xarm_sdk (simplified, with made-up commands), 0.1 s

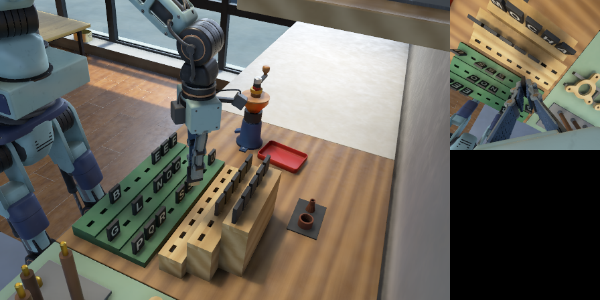R 581 -61 211, -1 1 -100, 74 -67 -1, 8. Base. Camera 868 -623 714, -30 76 -58, 91 42 7
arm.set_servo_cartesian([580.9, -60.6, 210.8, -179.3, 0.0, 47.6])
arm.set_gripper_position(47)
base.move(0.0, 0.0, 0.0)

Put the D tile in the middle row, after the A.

arm.set_servo_cartesian([620.5, -81.5, 210.3, -179.9, -0.4, 73.6])
arm.set_gripper_position(0)
